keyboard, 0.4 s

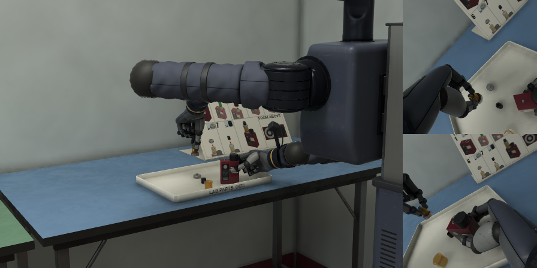R 89 480 1745, -91 42 -2, -2 0 100, 23, tips 15 27 124, 23 65 126, 6 66 125, -10 43 56, -22 42 51. L -27 408 1759, 0 100 -1, 35 0 -94, 4, tips 15 -33 124, 17 -58 126, 7 -45 63, -10 -43 56, -22 -42 51. Base. Camera 532, 0 21 98, 100 2 0

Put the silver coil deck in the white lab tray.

R> x15 L> a22 f19 w4 e16 x4
